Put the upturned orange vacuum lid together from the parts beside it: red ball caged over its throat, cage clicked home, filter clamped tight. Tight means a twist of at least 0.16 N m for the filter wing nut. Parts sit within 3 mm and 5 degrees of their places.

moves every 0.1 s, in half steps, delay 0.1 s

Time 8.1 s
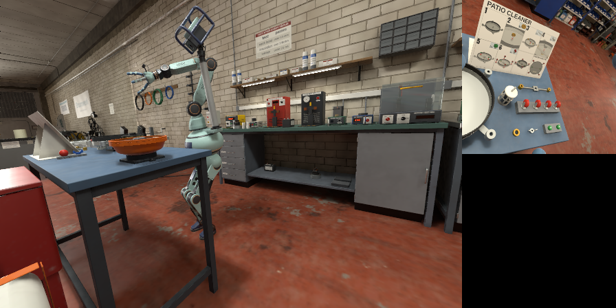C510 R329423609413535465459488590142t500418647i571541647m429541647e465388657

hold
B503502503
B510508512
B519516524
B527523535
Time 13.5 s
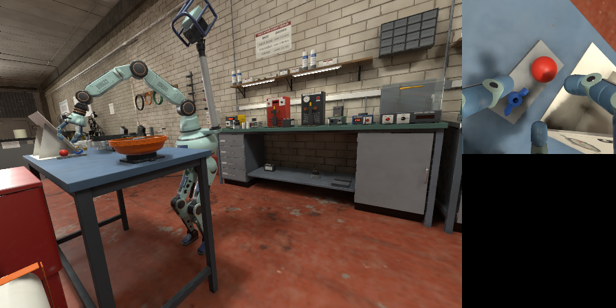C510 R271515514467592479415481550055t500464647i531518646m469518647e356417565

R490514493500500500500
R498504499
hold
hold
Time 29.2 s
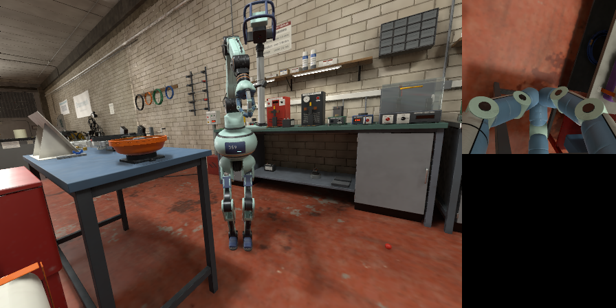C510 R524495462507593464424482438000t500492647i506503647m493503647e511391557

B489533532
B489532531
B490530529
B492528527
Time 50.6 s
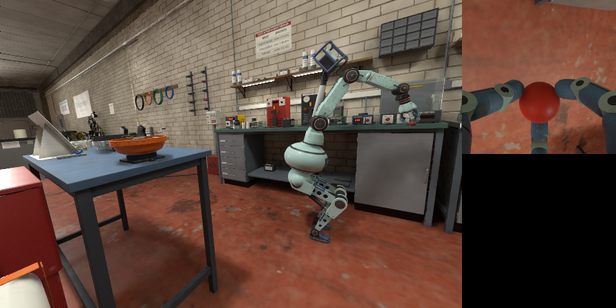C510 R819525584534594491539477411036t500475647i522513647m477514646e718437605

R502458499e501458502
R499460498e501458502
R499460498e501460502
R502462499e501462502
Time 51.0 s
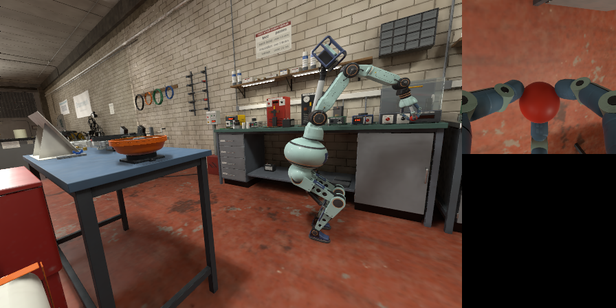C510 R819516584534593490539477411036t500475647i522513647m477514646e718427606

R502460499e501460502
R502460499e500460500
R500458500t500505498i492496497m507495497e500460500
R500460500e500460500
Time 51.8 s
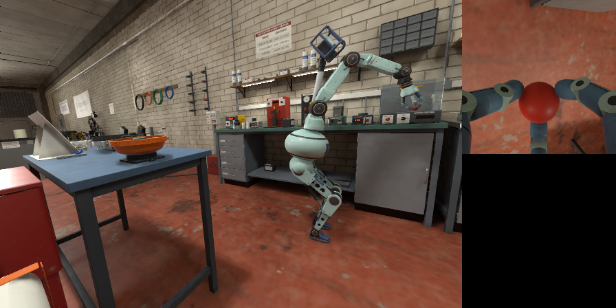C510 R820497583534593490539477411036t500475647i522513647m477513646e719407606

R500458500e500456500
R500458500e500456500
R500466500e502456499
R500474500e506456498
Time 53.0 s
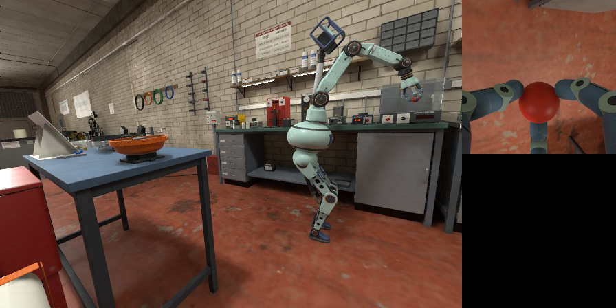C510 R819485584534594491539477411036t500475647i522513647m477513646e720394606

R500498500 B498497496
B496494493
B494491490
B493488487
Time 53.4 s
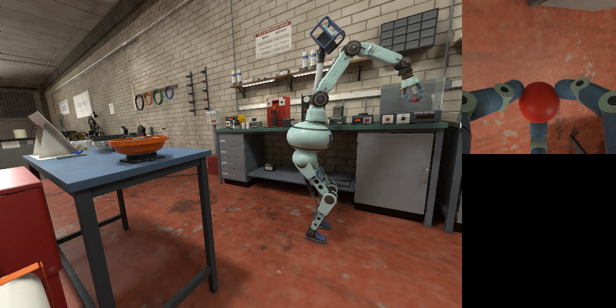C510 R817485581534594490538477410036t500475647i522513647m477513646e717394604

B491485484
B489482481
Ri493495497m508497497 B487480478
B485477475
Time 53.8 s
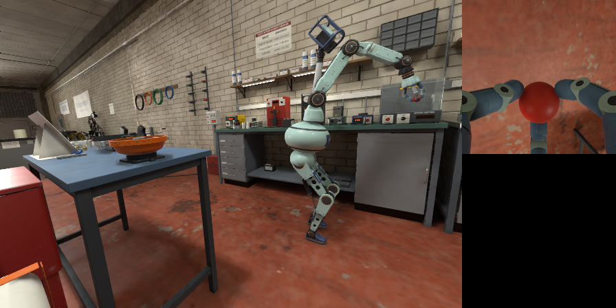C510 R809485571533594489534477409036t500475647i522513647m477513646e711394599

B484475473
B483474470
B481471468
B480469465
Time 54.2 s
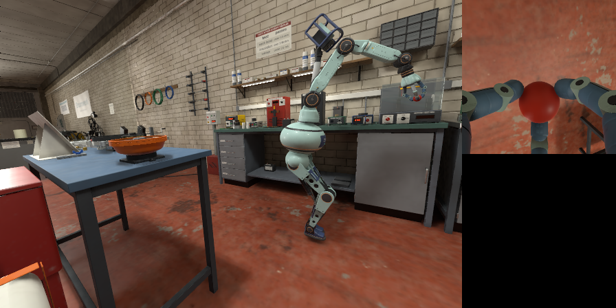C510 R794485555533594486526477406036t500475647i523512647m477514646e698394591

B479468464
B478467462
Ri492496497m506496498 B477465461
B476464460
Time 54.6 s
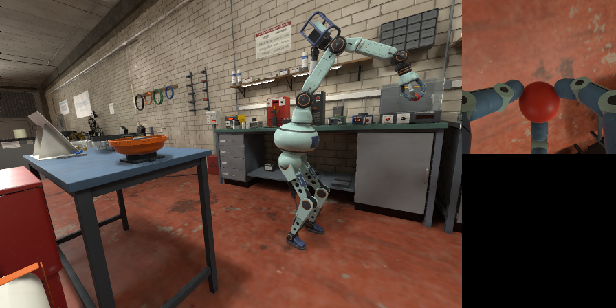C510 R771485535531594482516477404036t500475647i523512647m477514646e680394581

B475462458
B475463459
B474462458
B475463458
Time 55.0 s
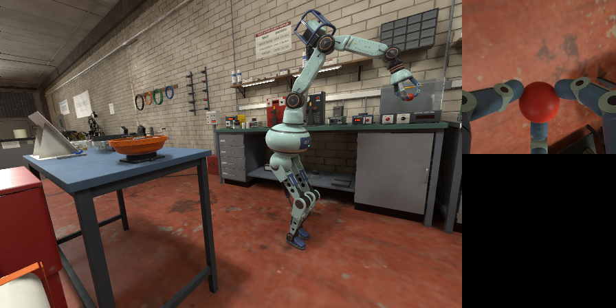C510 R742485515528594479503477403036t500475647i522513647m477513646e657394573

B475461456
B475462457
B475463458
B476464459
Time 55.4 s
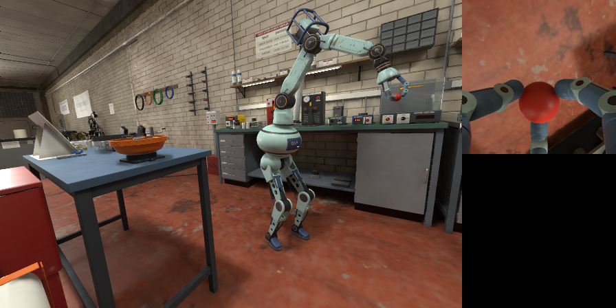C510 R709485498525594475491477403036t500475647i522513647m477513646e633394567

B476464460
B477465461
B477466462
B479468464
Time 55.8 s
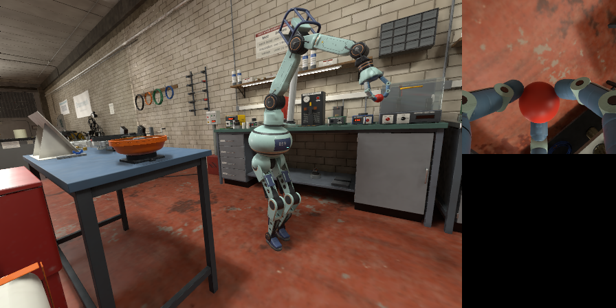C510 R678485487522594472479477405036t500475647i522513647m477513646e611394565

B480469466
B481471468
B482473470
B484476473
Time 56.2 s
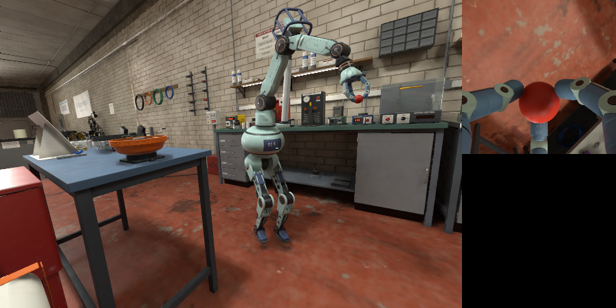C510 R646485480519593470468477408036t500475647i522513647m477513646e586394565

B486477475
B488480478
B489483481
B490485484
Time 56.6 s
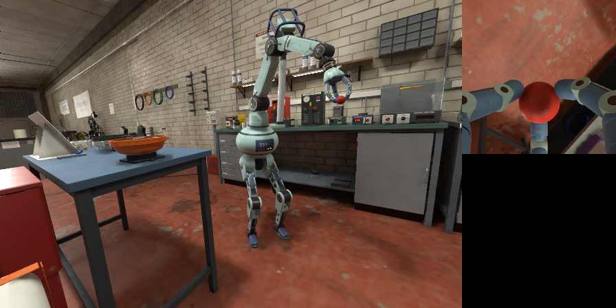C510 R628485478517593469462477411036t500475647i522513647m477513646e576394566

B492487486
B494491489
B496494493
B498497496
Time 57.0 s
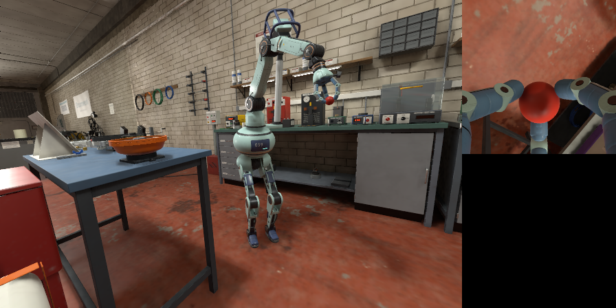C510 R616485477515593468458477412036t500475647i522513647m477513646e568394568

B500498498
B501498498
B502495496
B502492493
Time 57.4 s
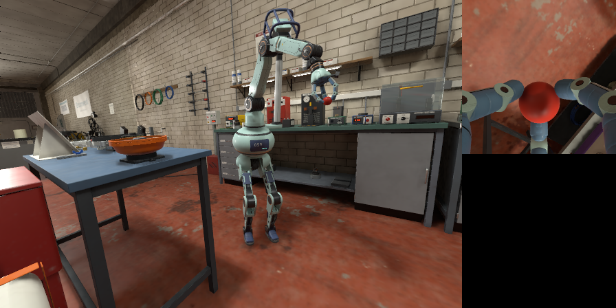C510 R614485477515593468457477413036t500475647i522513647m477513646e567394568

B503489490
B504487487
B505484485
B505482482
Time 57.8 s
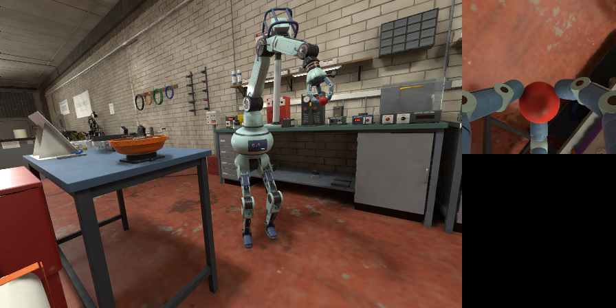C510 R606485473514593467455477414036t500475647i522513647m477513646e561394565

B506480480
B507477478
B507475477
B508473474
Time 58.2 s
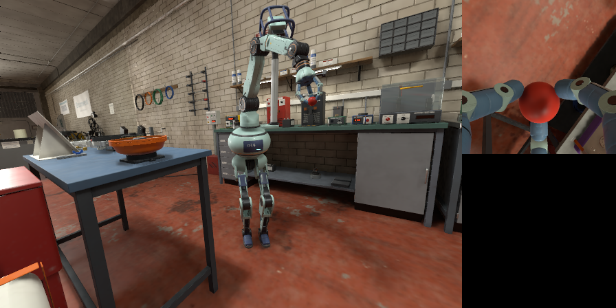C510 R589485465512593466449477417036t500475647i522513647m477513646e551394560

B508472472
B509470471
B510467469
B510466468
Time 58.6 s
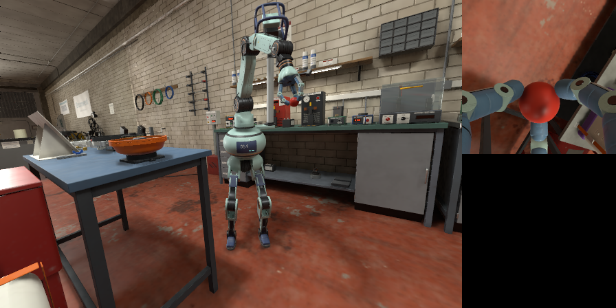C510 R566485457509593466443477422036t500475647i522513647m477513646e535394554

B510465466
B510463464
Ri492497497m507495497 B510462463
B511462464
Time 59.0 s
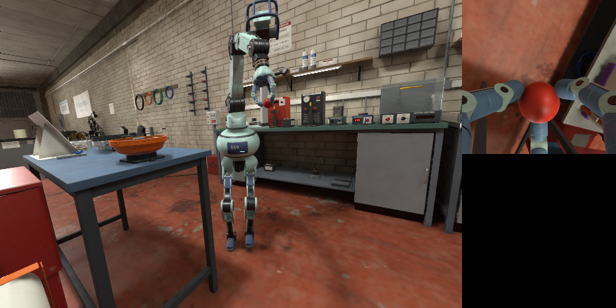C510 R535485449505593465435477428036t500475647i522513647m477513646e515394549

B511461462
B511461462
B511460462
B511460462
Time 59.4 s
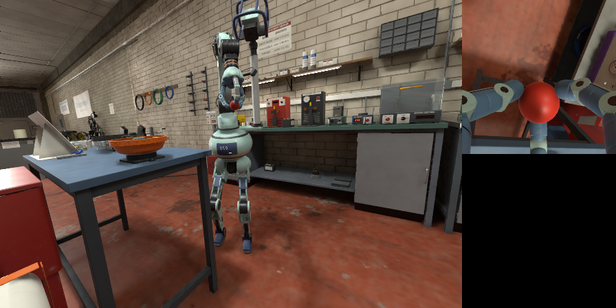C510 R501485444501594465427477436036t500475647i522513647m476513646e492394546

Ri493495497m507496497 B511460462
B511461462
B511461462
B511462463
